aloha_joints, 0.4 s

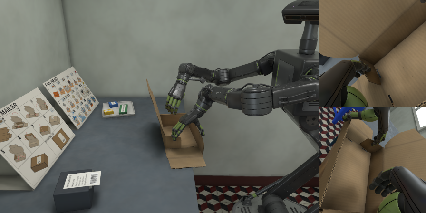R joints 62 29 -49 82 71 -75 -42, 586 -113 111, 24 -10 -97, 24 97 -5, 50, tips 15 15 124, 21 79 125, 4 79 126, -13 80 122, -28 82 109. L joints 88 27 -101 99 51 -80 86, 530 95 63, -7 9 -99, -99 -14 5, 96, tips 15 19 119, 21 -111 121, 4 -116 121, -13 -114 117, -28 -111 97. Torso joints 383. Base. Camera 610 1115 605, 5 -93 -36, -100 -4 -2
[1.534, 0.470, -1.769, 1.733, 0.889, -1.392, 1.499, 1.00, 0.015, 0.019, 0.119, 0.021, -0.111, 0.121, 0.004, -0.116, 0.121, -0.013, -0.114, 0.117, -0.028, -0.111, 0.097, 1.083, 0.500, -0.858, 1.426, 1.239, -1.303, -0.736, 0.52, 0.015, 0.015, 0.124, 0.021, 0.079, 0.125, 0.004, 0.079, 0.126, -0.013, 0.080, 0.122, -0.028, 0.082, 0.109, 0.383, 0.000, 0.000, 0.000]

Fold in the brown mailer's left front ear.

[1.534, 0.470, -1.769, 1.733, 0.890, -1.391, 1.498, 1.00, 0.015, 0.019, 0.119, 0.021, -0.113, 0.120, 0.005, -0.112, 0.121, -0.013, -0.114, 0.117, -0.028, -0.111, 0.098, 1.113, 0.444, -0.870, 1.396, 1.194, -1.393, -0.422, 0.52, 0.015, 0.015, 0.124, 0.021, 0.079, 0.125, 0.004, 0.079, 0.126, -0.013, 0.080, 0.122, -0.027, 0.081, 0.109, 0.383, 0.000, 0.000, 0.000]
